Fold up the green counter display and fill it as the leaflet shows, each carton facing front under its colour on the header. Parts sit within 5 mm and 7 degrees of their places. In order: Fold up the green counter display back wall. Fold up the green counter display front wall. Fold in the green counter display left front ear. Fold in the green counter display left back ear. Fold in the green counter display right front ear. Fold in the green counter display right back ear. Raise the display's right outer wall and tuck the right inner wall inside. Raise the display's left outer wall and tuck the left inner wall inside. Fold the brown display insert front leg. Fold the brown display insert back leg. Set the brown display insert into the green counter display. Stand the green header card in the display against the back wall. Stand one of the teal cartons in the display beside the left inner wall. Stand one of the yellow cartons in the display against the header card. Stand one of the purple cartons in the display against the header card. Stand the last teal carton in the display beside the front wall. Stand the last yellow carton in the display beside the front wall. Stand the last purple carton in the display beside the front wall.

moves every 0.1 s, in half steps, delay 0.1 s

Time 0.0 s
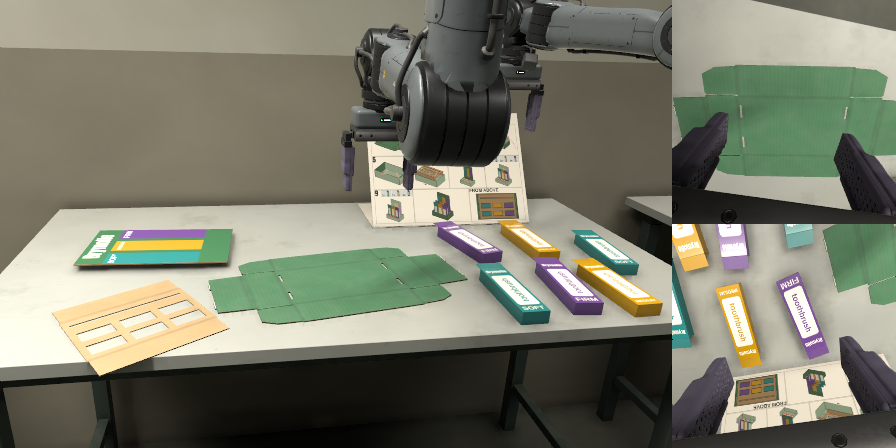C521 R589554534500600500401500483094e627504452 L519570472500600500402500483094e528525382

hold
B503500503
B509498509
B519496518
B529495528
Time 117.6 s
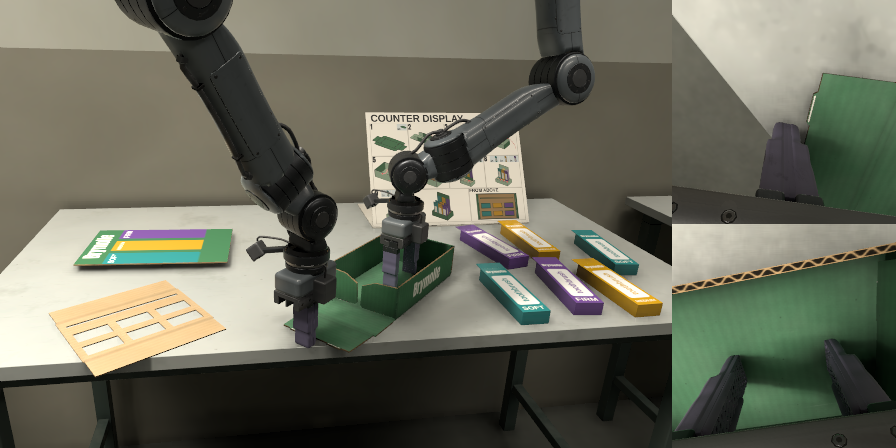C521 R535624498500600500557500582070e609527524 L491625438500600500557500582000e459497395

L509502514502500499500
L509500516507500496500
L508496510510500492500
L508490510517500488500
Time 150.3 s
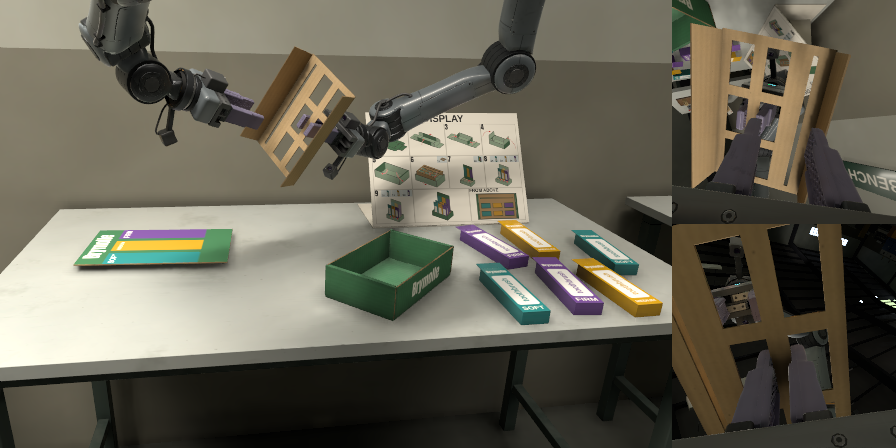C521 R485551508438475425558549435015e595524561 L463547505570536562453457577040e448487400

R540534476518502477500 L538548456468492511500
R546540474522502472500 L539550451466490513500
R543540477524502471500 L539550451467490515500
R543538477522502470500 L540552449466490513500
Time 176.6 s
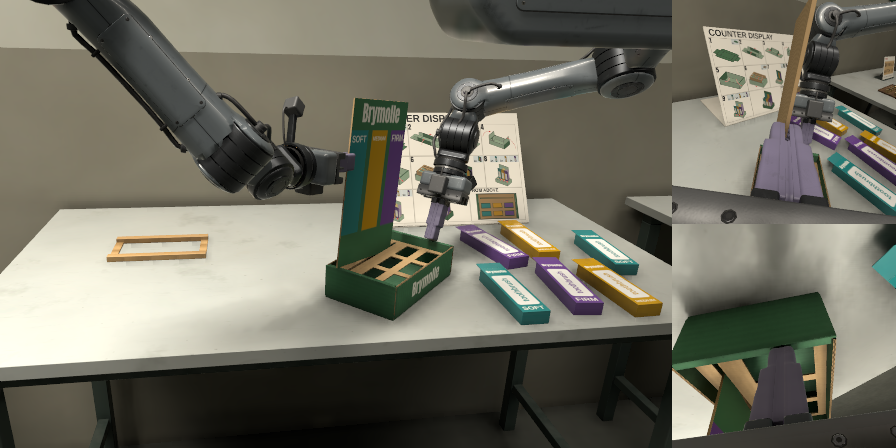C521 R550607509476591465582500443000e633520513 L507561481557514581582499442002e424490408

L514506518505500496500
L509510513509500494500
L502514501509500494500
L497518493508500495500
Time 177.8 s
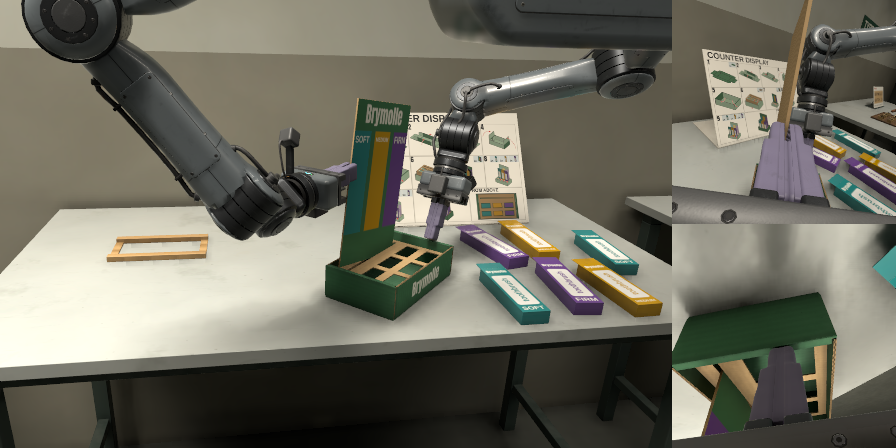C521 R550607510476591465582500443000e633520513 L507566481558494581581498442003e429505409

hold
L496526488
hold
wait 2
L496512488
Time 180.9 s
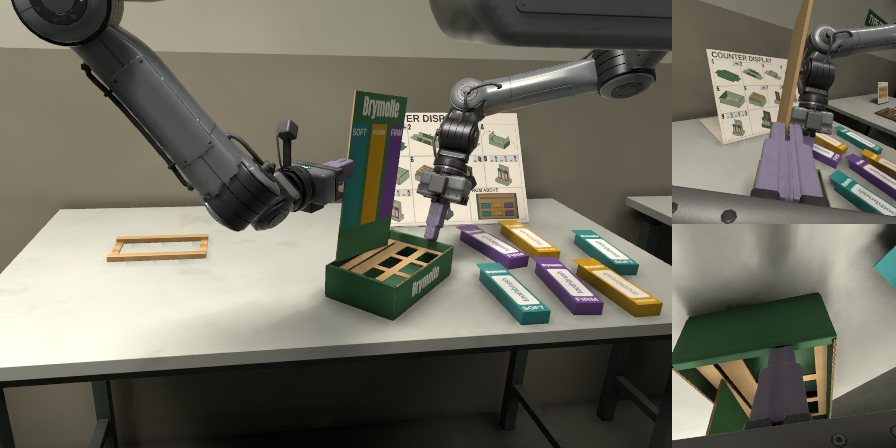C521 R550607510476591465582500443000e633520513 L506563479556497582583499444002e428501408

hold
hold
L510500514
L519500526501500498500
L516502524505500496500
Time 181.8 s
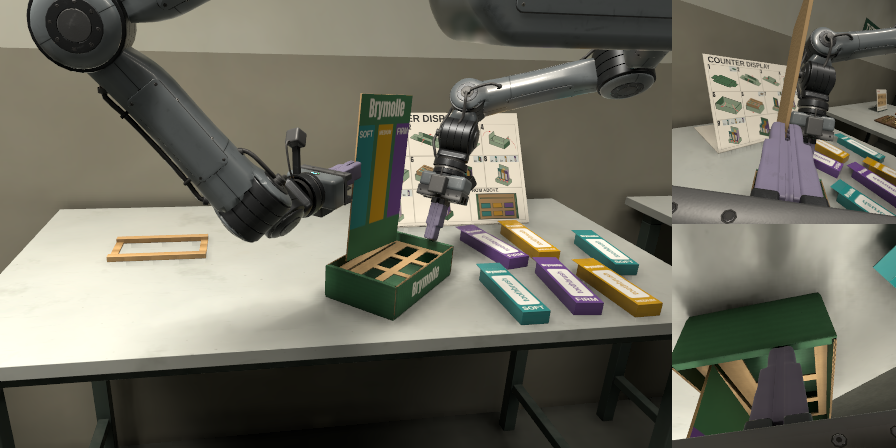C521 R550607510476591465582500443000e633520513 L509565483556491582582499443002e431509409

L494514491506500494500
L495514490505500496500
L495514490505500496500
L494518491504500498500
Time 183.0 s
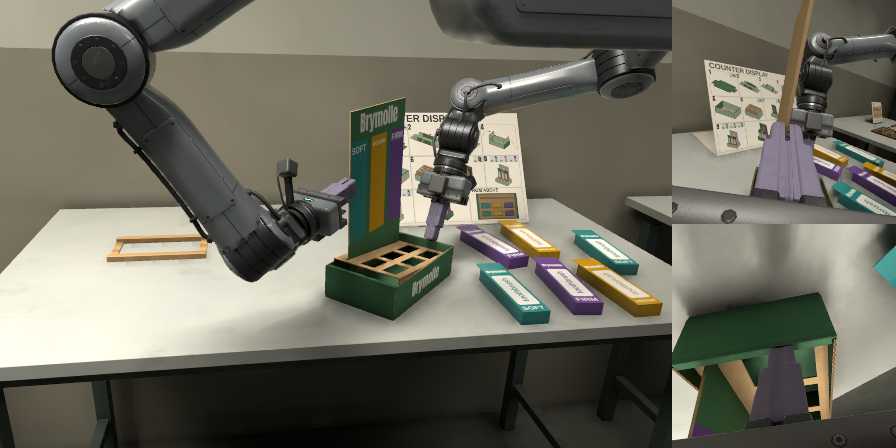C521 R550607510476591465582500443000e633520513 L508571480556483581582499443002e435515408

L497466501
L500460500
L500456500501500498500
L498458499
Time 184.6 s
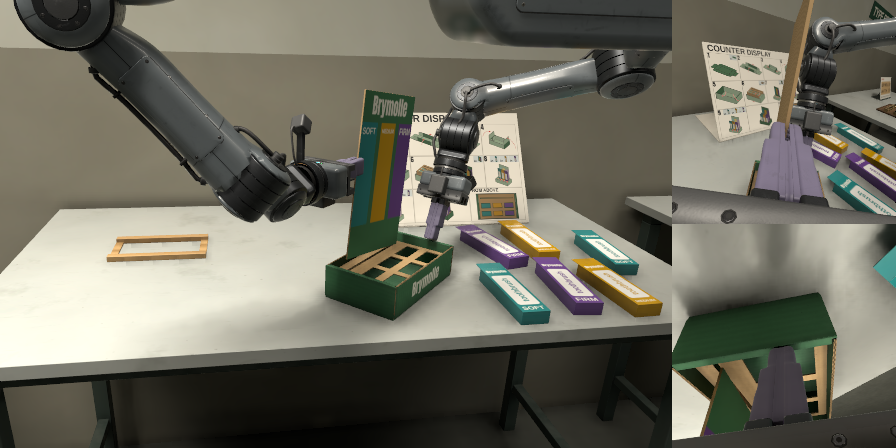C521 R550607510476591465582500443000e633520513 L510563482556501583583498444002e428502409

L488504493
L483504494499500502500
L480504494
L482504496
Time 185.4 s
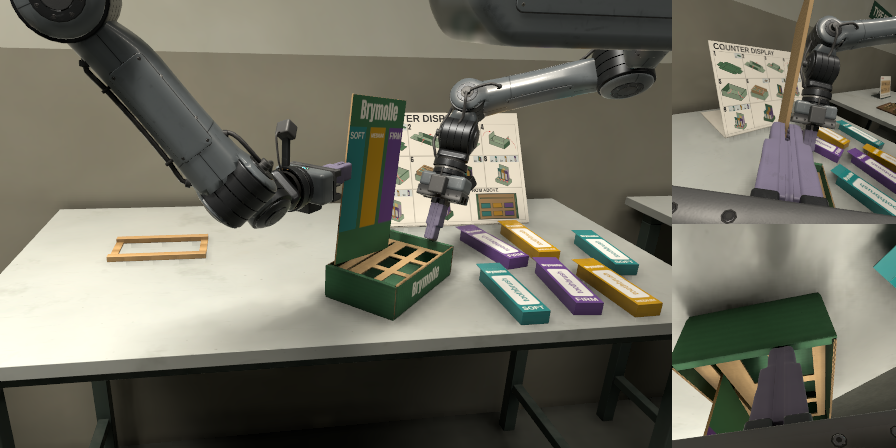C521 R550607510476591465582500443000e633520513 L505565479556501583583499444002e427500408

L506506494
hold
hold
hold
L509500515
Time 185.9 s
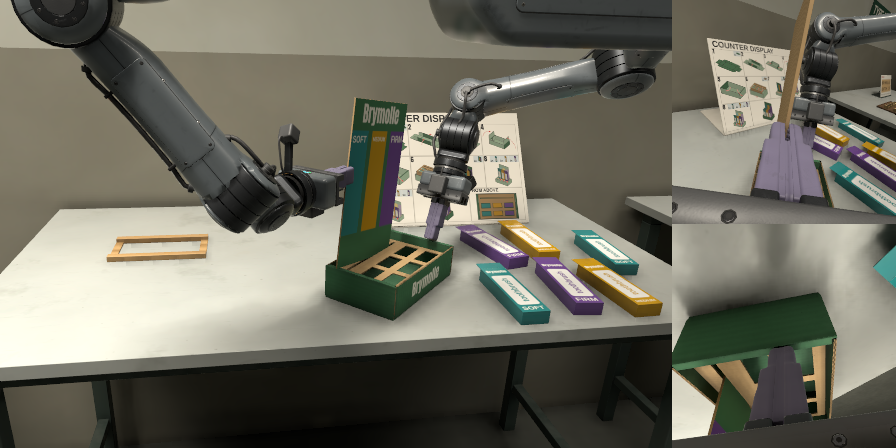C521 R550607510476591465582500443000e633520513 L506566479556501583583499444002e428501408

L515500528501500498500
L515504526505500496500e509526515
L507508511508500495500
L502510501508500495500
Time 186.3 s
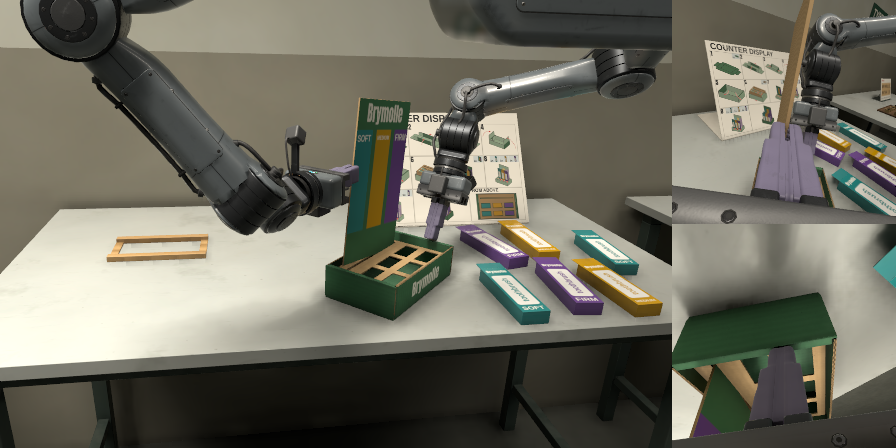C521 R550607510476591465582500443000e633520513 L509567483556497583583499444002e429506410

L498514496508500495500
L495514492508500495500
L494514491506500494500
L492514490505500496500
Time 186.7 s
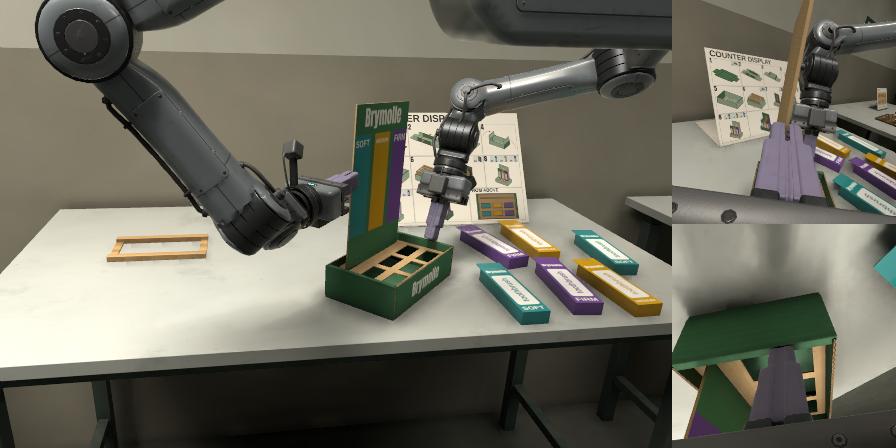C521 R550607510476591465582500443000e633520513 L508570482556491582582498443002e432511410

L495516490505500496500
L495518492504500498500
L498518496503500499500
L497512498
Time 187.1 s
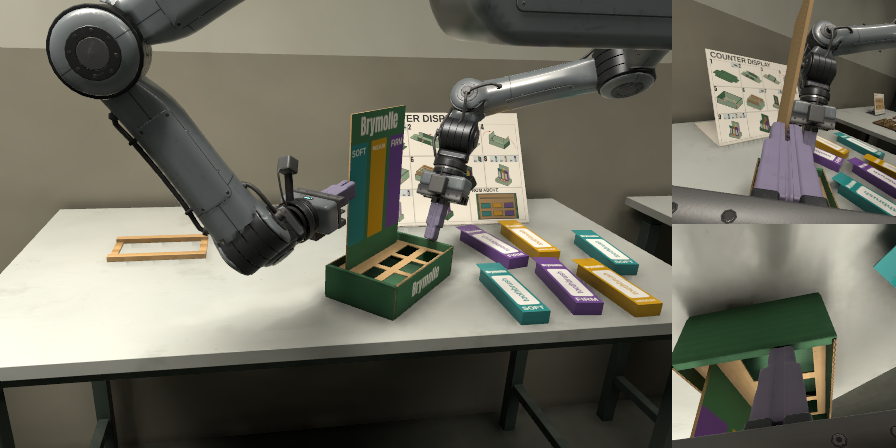C521 R550607510476591465582500443000e633520513 L507574480556488582582499443002e435515409

L498504499
hold
hold
L499514497
L498528496
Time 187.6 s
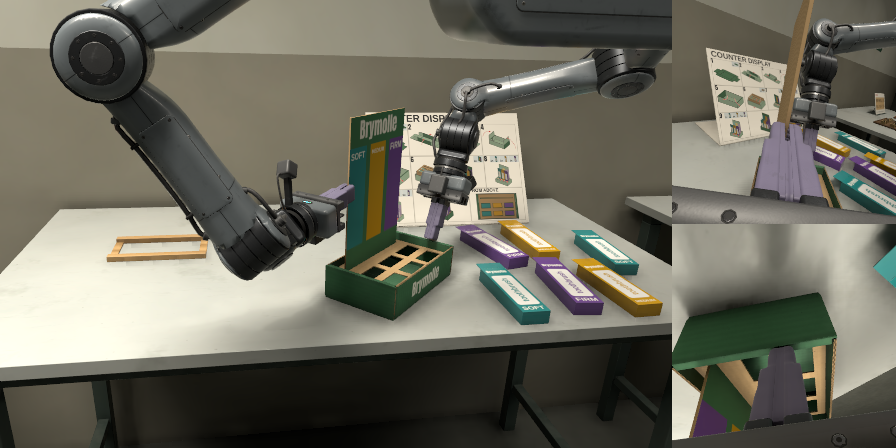C521 R550607510476591465582500443000e633520513 L507574480556488582582499443002e435516409

L498528496
L498520499
L498516499
L500514500500500500524
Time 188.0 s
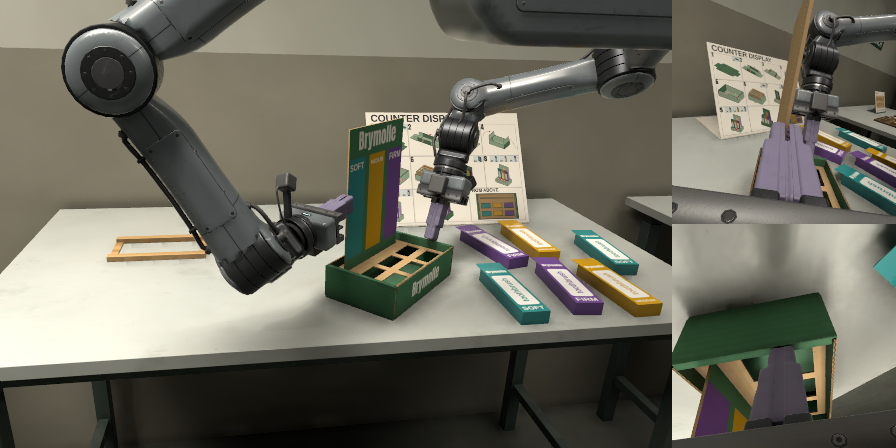C521 R550607510476591465582500443000e633520513 L507580480556487582582499443002e438520409

hold
hold
hold
hold
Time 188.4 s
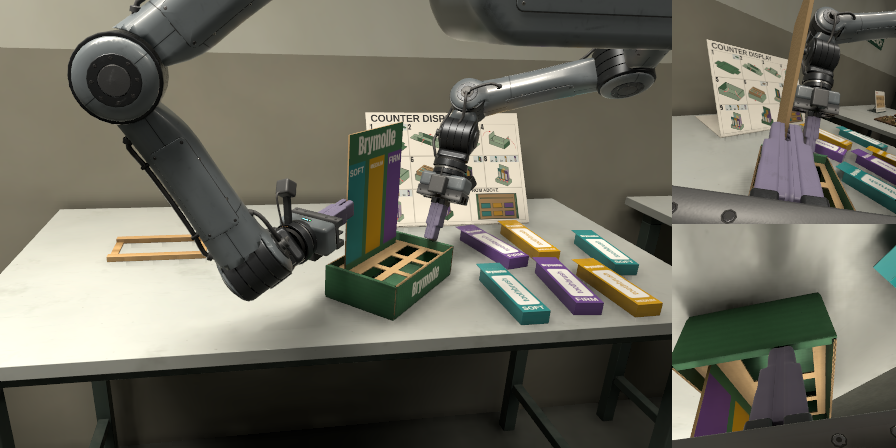C521 R550607510476591465582500443000e633520513 L507581480556487582582499443016e439521409

hold
R499504497 L498500499
R499494497 L492502490
R499480497 L485504479
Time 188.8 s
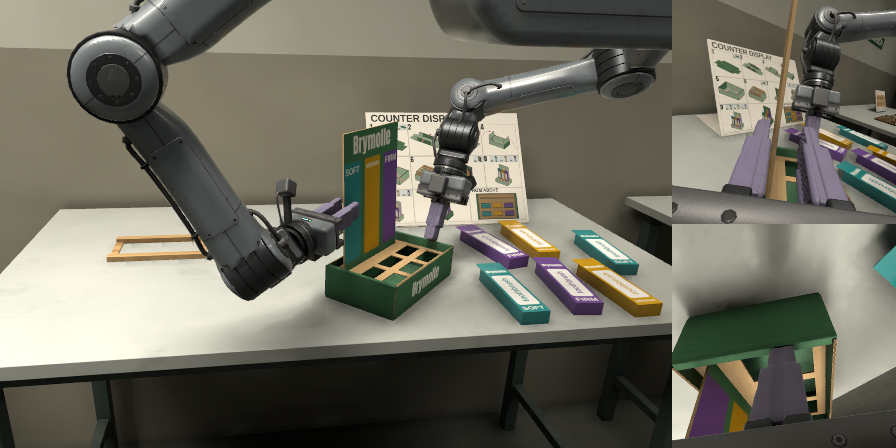C521 R550607510476591465582500442000e633520513 L507581480556487582582499443026e439520408

R498458499 L476506463
R501448503 L472506459
R502464501 L480504471
L495502490
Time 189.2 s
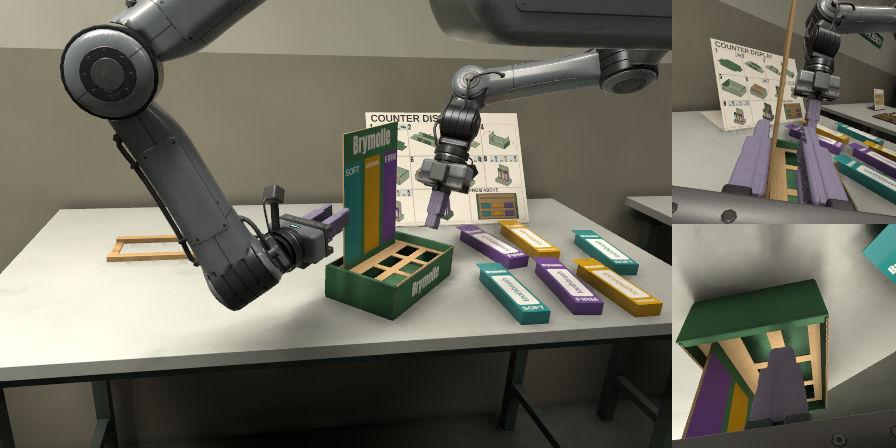C521 R550598510476591466582500442000e635517515 L501582472556488582582499443026e438519405

R500500500
hold
E498500
E483500
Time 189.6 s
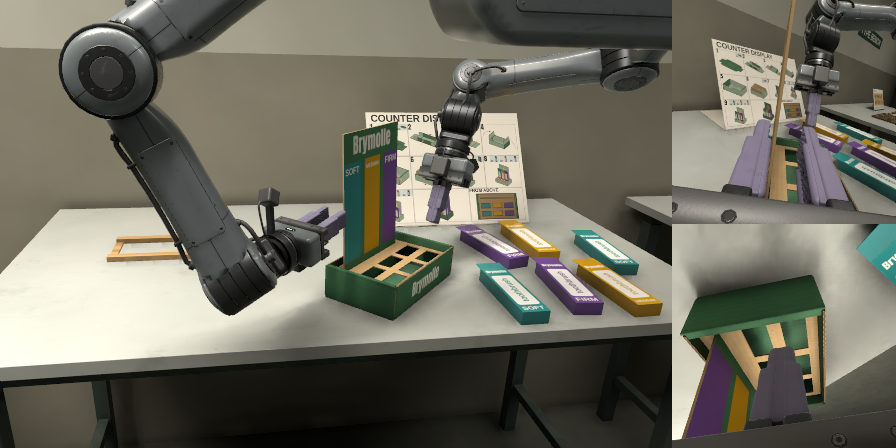C521 R550597509476591465582500442000e635517515 L501583472556487582582499443026e439519405

E455500
E421500
E392500
E374500
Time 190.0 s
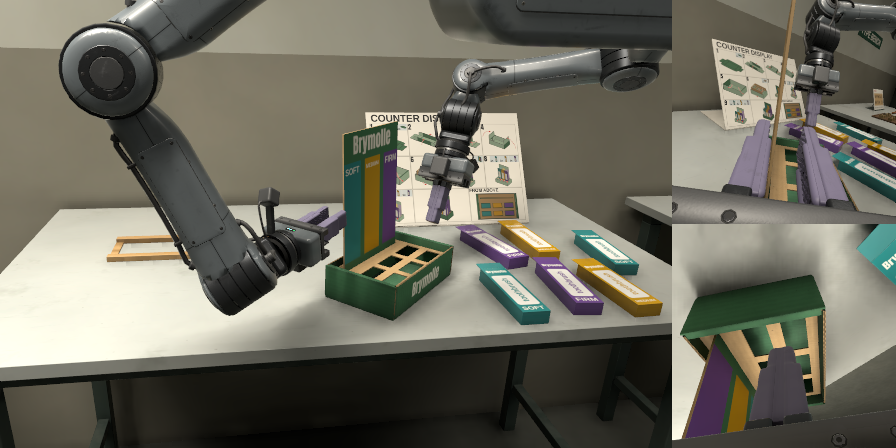C521 R550598509476591465582500442000e635517515 L501583472556487582582499443026e439519405

E372500
E386500
E413500
E449500
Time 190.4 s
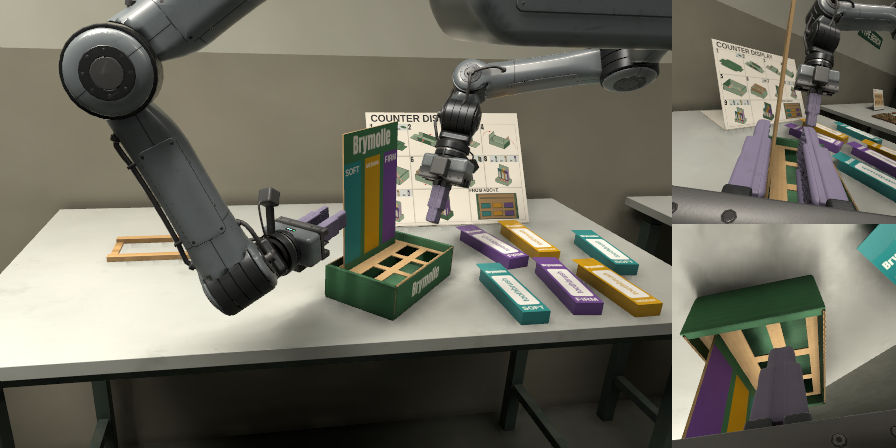C521 R550598509476591465582500443000e635517515 L501583472556487582582499443026e439519405

hold
hold
hold
hold
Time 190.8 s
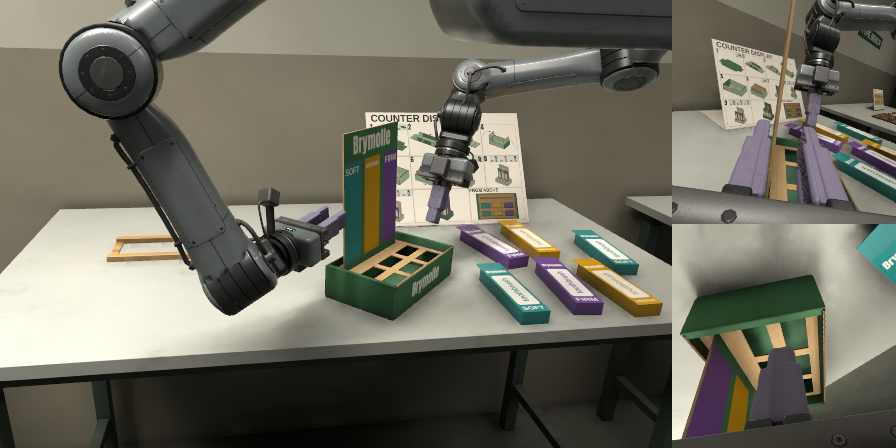C521 R550598509476591465582500443000e635517515 L501583472556487582582499443026e439519405

hold
hold
R537504509506492500540
R574508520511486501540
R600512528515482499540
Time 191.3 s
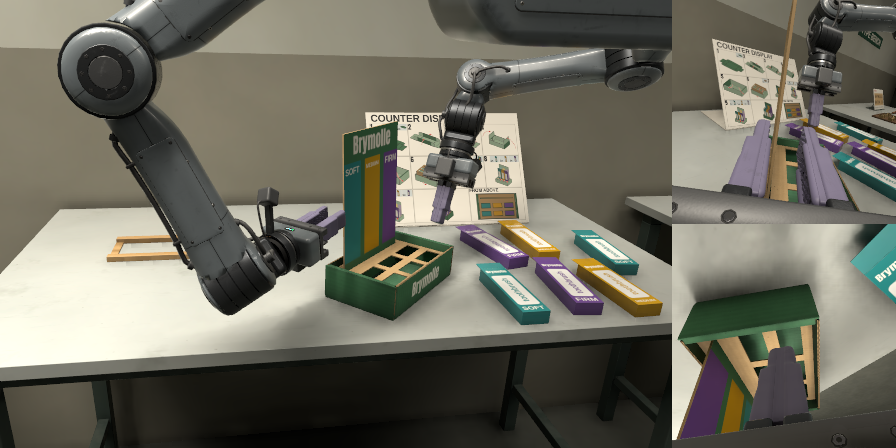C521 R558598511477592468585502447000e641516515 L501583472556487582582499443026e439519405

R607514530515478499540
R609514530515476499540
R609512532516478499540
R609512532516478499540
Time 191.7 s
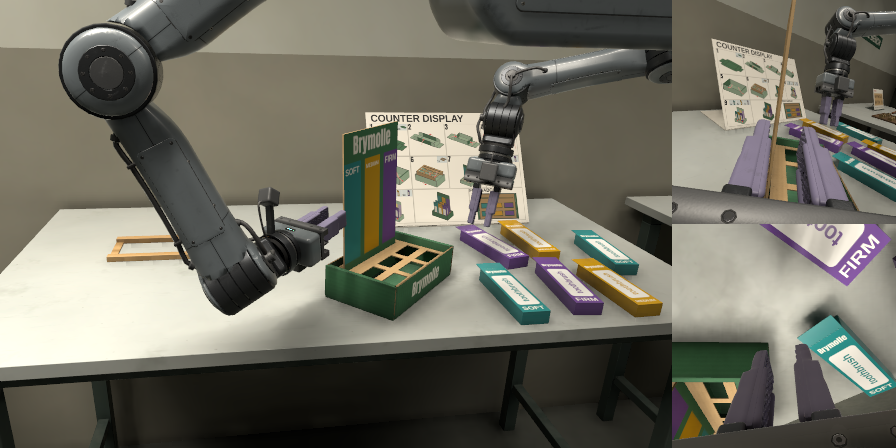C521 R582601518483596476592507463036e658511512 L501583472556487582582499443026e439519405

R609514532514476498538
R609514530514476498500
R607512530514478498500
R609512530513478496500e557466475
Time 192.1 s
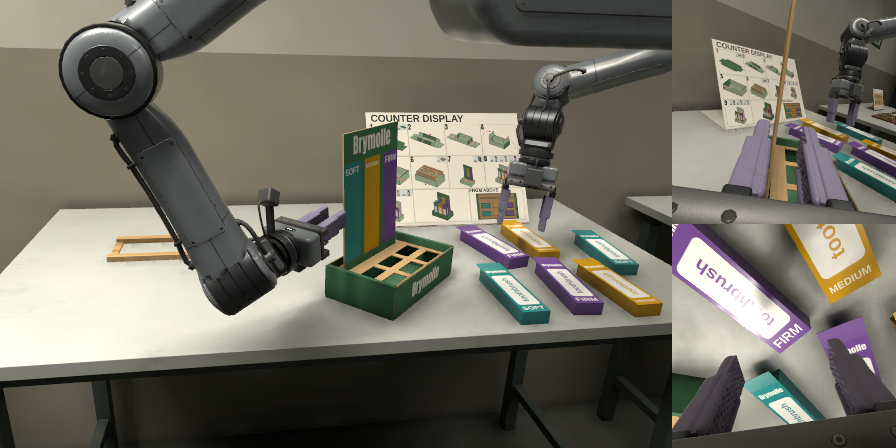C521 R606604525488598484598509481074e673505506 L501583472556487582582499443026e439519405

R609512532513476496500
R607512532513476496500
R609514530513476494500
R609512530513476494500
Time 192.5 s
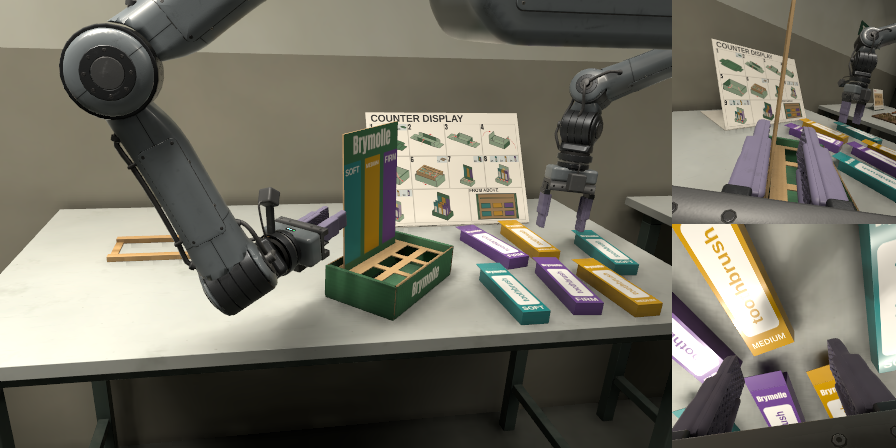C521 R630607532494600492600506500074e684499500 L501583472556487582582499443026e439519405

R606512528513478494500
R595510526511480494500
R575508522507484496500
R540504514505490496500
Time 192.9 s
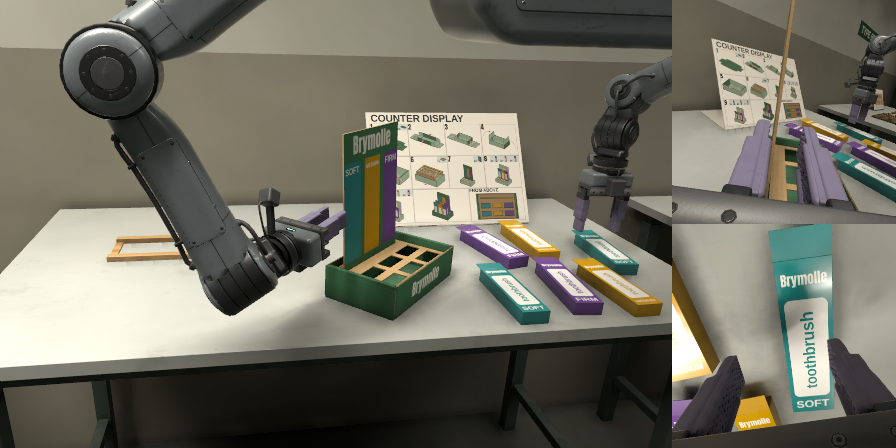C521 R651609538499600499599501515074e691495494 L501583472556487582582499443026e439519405

R512502504
hold
hold
R503504503500512500500
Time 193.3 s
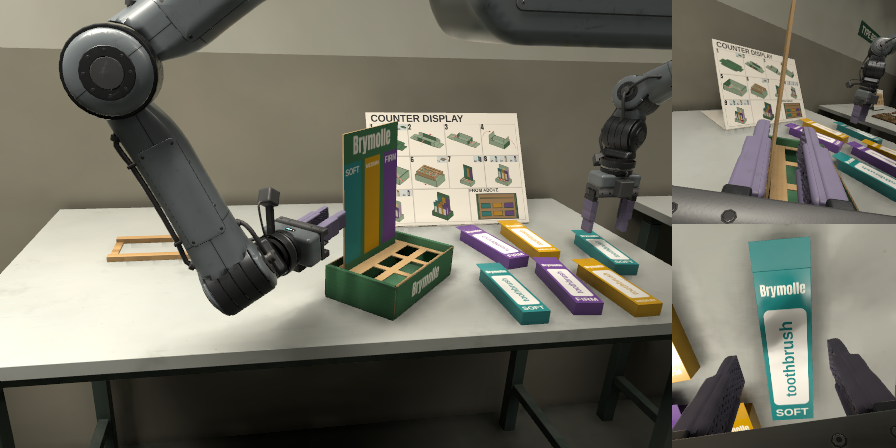C521 R652609538500600500599500517074e691495494 L501583472556487582582499443026e439519405

R504512507498522501500
R502530506498516501500
R499548504500506500500
R500554500
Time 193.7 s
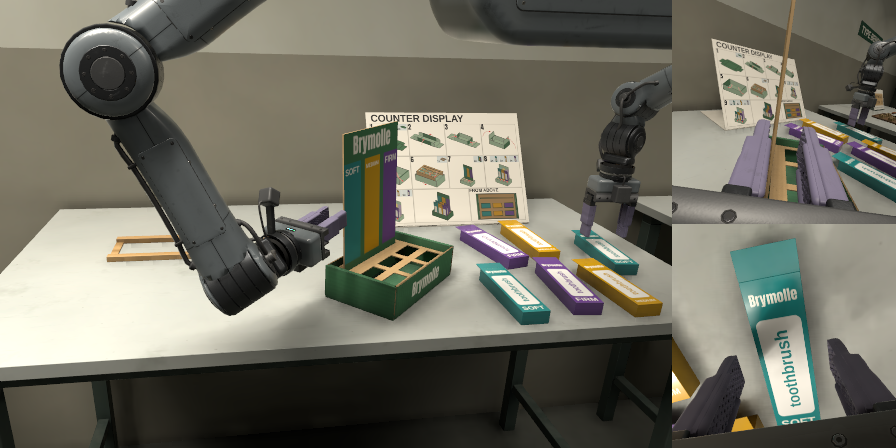C521 R653616540500600499600500506074e689498495 L501583472556487582582499443026e439519405

R499548498502500499497
R500534500502500499496
R500520500
R500508500
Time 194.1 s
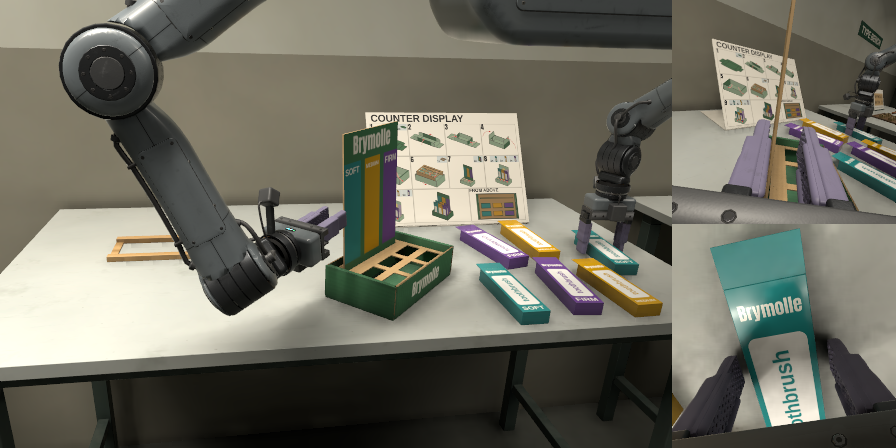C521 R653624539500600500600500506074e686503496 L501583472556487582582499443026e439519405

hold
hold
R500500500500500500497
hold
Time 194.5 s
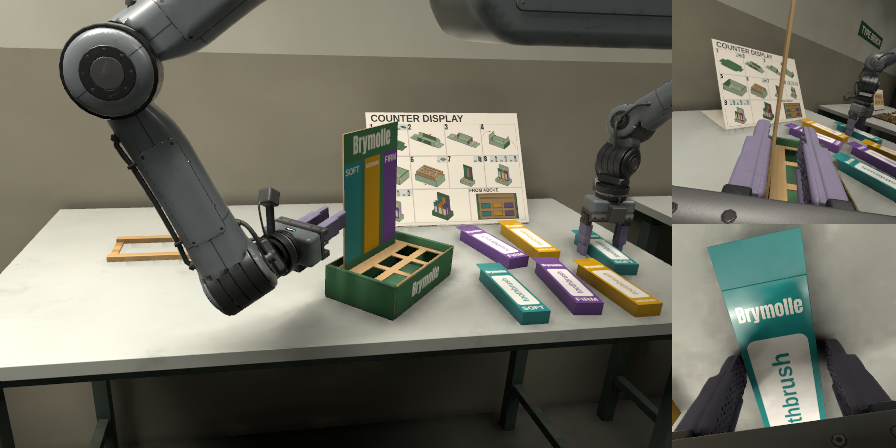C521 R653624539500600500600500506067e685503496 L501583472556487582582499443026e439519405

R500500500500500500497
hold
R500500500500500500497
hold
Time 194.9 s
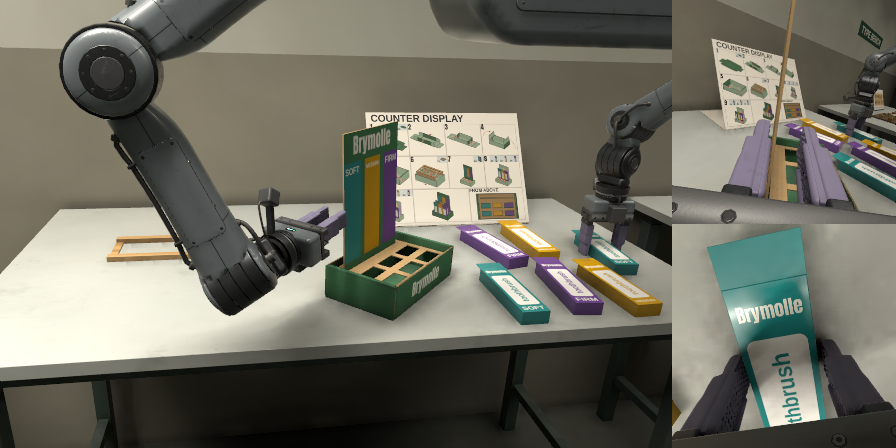C521 R653624539500600500600500506061e685503496 L501583472556487582582499443026e439519405

R500500500500500500497
hold
R500500500500500500497
hold
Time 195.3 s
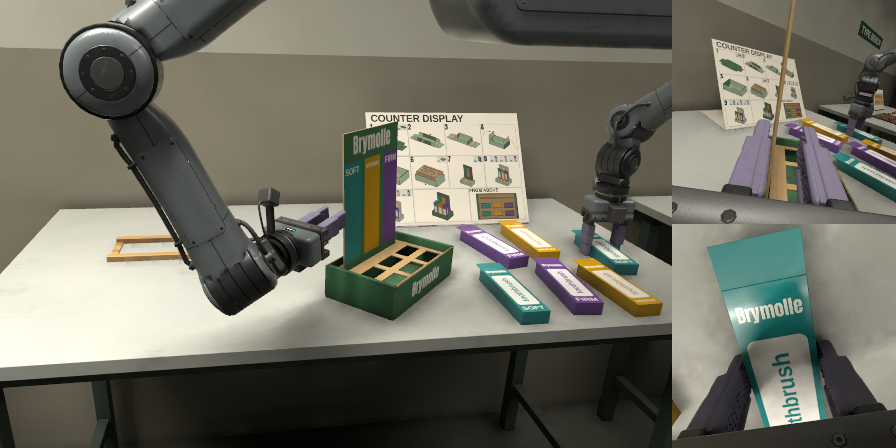C521 R653624539500600500600500506055e685503496 L501583472556487582582499443026e439519405

R500500500500500500497
hold
R500500500500500500497
hold
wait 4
